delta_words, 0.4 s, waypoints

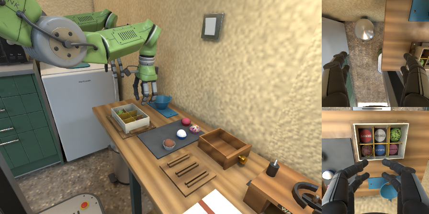R -63 275 625, -8 100 5, -56 -8 82, 31, tips 18 -23 147, 18 23 147, -18 23 147, -18 -23 147. L -249 231 871, 1 100 0, 56 -1 -83, 126, tips 18 74 147, 18 -74 147, -18 -74 147, -18 74 147. Base. Camera 388, 1 45 89, 100 -3 0

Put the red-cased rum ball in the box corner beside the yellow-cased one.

R right 159 down 14 near 24 tipnear 3 tipright 4 open 1t500500500i500501500m500501500r500499500 L right 0 tipaway 0 B500500500
